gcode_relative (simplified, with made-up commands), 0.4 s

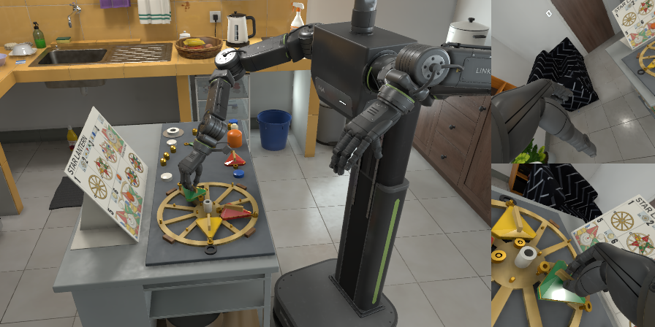R 552 -107 73, 7 2 -100, 93 37 7, 3, tips 12 29 104, 20 46 105, 5 45 106, -9 35 47, -19 35 43. L 358 432 426, 0 0 -100, -100 0 0, 81, tips 13 10 103, 18 -89 104, 3 -90 105, -11 -90 102, -24 -88 86. Base. Camera 810 972 830, -33 -79 -52, -92 38 0

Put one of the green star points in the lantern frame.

T1 G91 G1 X0.6 Y-1.7 Z-4.8 A0.0 B0.0 C0.5 S0.0
